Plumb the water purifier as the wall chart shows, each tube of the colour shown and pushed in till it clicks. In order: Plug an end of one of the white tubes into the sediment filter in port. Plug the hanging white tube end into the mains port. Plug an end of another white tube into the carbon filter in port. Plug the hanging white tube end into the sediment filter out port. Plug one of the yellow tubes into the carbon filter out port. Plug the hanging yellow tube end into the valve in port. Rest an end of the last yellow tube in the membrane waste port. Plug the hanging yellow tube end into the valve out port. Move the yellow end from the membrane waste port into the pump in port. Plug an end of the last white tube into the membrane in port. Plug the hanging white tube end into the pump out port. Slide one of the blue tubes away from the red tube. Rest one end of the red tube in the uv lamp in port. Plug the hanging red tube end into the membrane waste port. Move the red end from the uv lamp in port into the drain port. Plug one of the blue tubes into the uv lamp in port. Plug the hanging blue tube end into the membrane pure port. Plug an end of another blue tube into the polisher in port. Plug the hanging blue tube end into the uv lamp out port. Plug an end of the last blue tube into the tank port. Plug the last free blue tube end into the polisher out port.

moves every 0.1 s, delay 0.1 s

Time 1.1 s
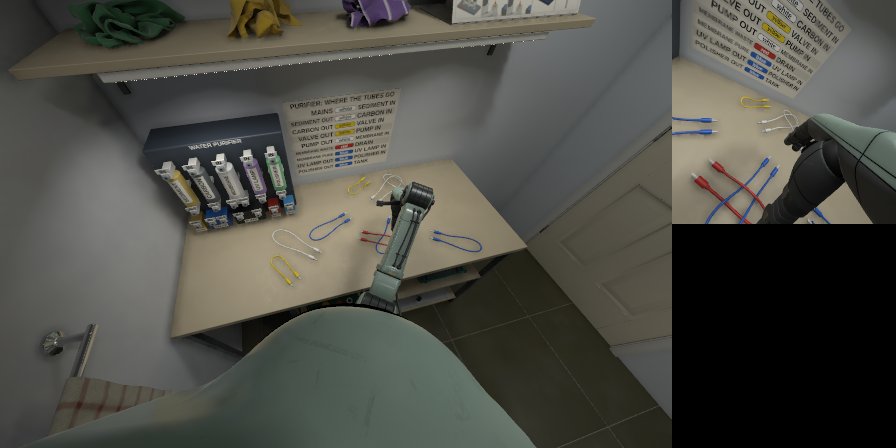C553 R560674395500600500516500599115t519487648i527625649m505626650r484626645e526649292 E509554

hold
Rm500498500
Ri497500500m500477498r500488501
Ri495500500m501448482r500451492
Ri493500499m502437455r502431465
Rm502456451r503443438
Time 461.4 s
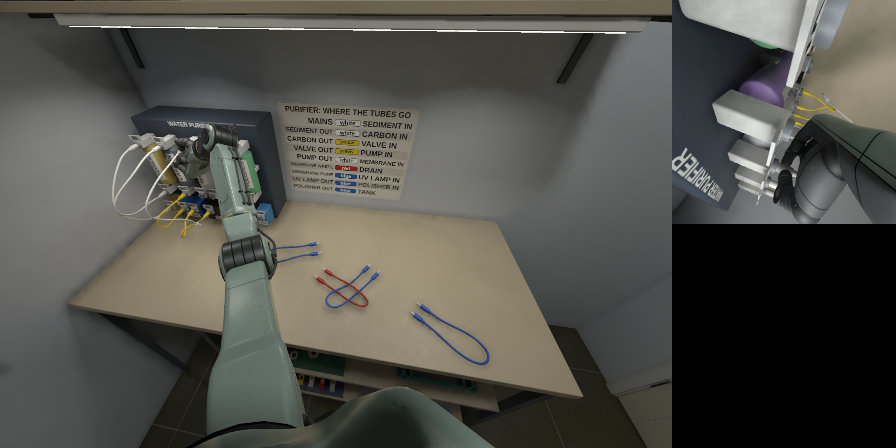C543 R374583433414485548483598499000t520543628i525567631m508555575r487551567e456595328 E447543

hold
hold
hold
hold
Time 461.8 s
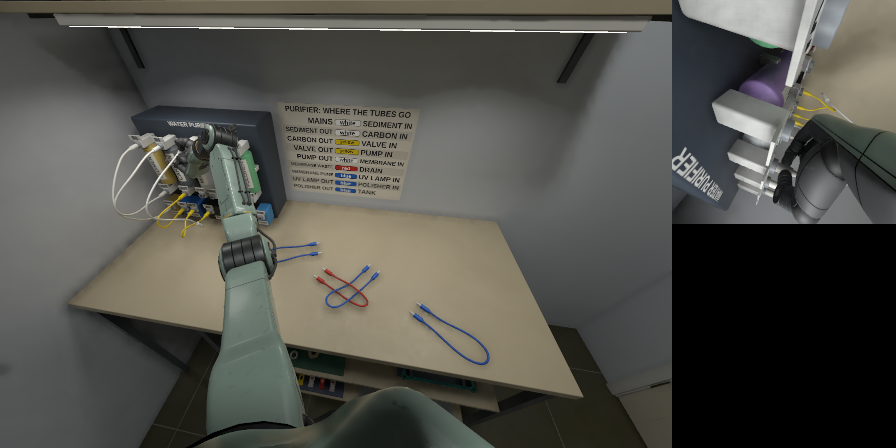C543 R374583433414485548483599500000t521543628i525567631m508555575r487551567e456595328 E447543

hold
R498501496
hold
R499501496
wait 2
R499499499500500500500
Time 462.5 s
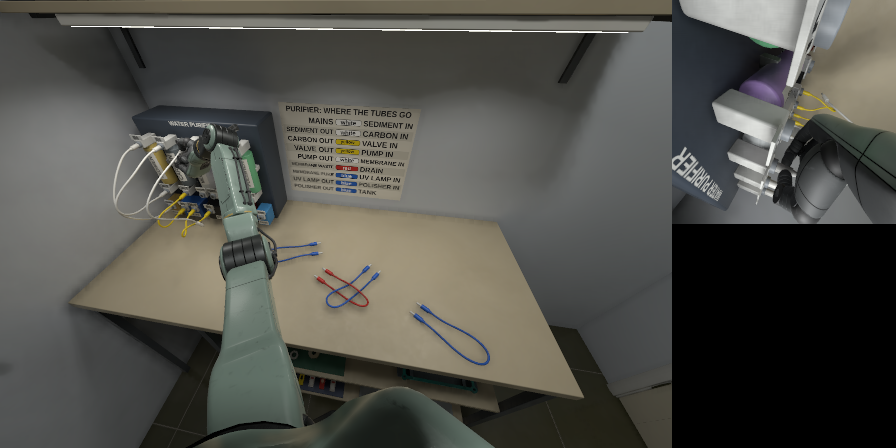C543 R375583433414485548483599500000t521543628i525567631m508555575r487551567e456595328 E447543

hold
hold
hold
R500500500
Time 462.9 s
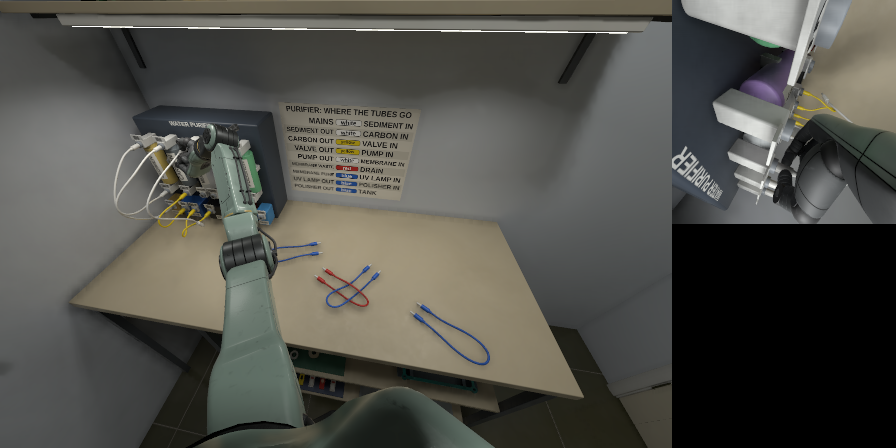C543 R375583433414485548483599500000t521543628i525567631m508555575r487551567e456595329 E447543

hold
hold
hold
R500500499t503519489i504481488
R499500498t501506497i501494497
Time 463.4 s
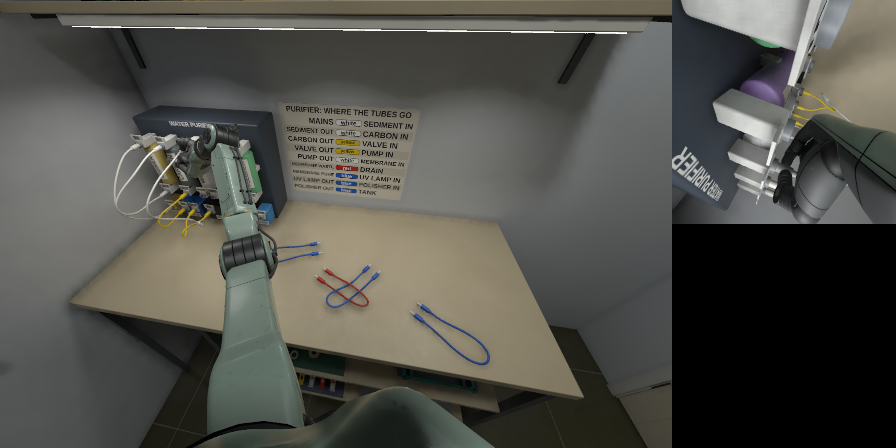C543 R375583434414485548483599500000t521543628i525567631m508555575r487551567e456595329 E447543

R499501497t500499500i499500500
R498500497i500501500
R498500497t500500499
Rt500500499i500501499
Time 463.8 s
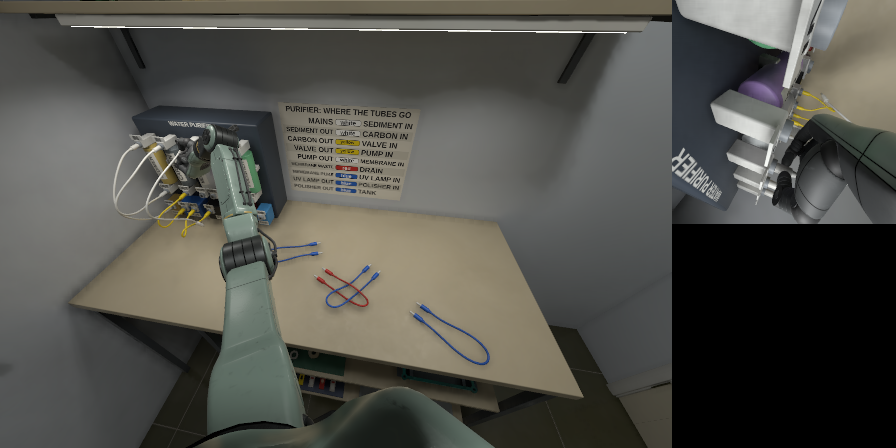C543 R374583433414485548483599500002t521541628i524569631m508555575r487551567e456595328 E447543

R498500498t500497499i500503499
Rt501493500i499508499m500499505r500498504
Rt501489501i498511500m500498509r500497507
R501500501t501492501m500498509r500498509
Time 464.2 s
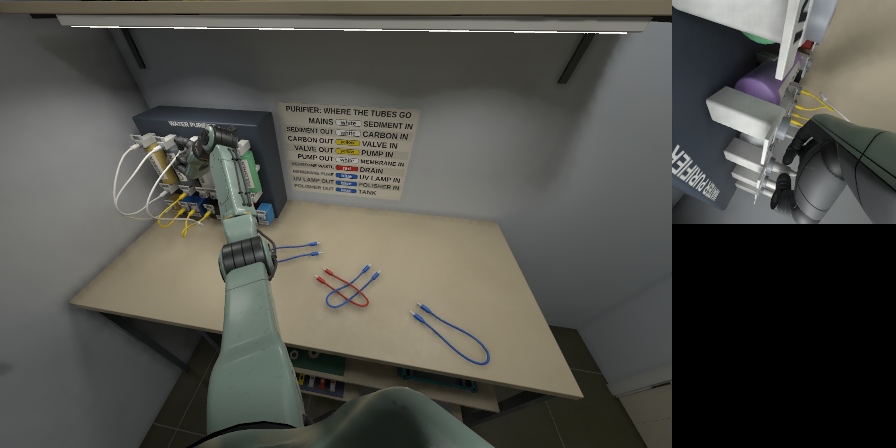C543 R374583432414485548483599500010t521536628i524575630m508554578r487550569e456596328 E447543

Rt501498501m500499508r500499507
Ri500501500r500500505
Rm499500503r500500503
R500499500m499500502
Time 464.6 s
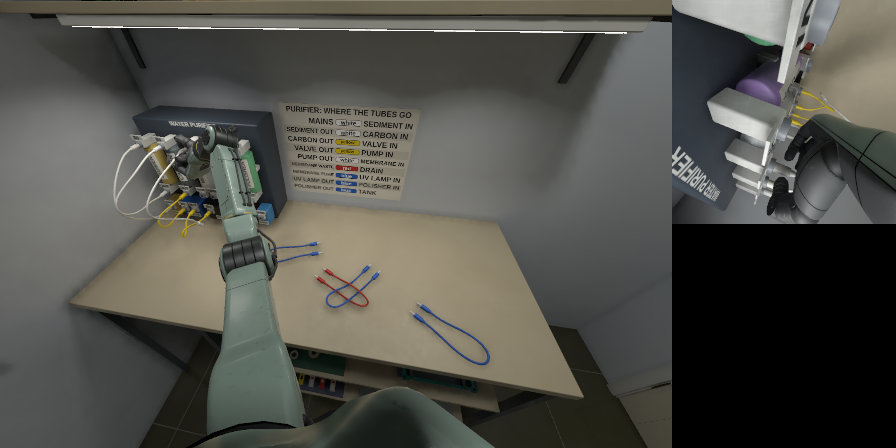C543 R374583433414485548483599500016t522531629i523581630m508552588r487548579e456596328 E447543

R501499500
R504500498
R508503496499500499500
R514509492498500497500
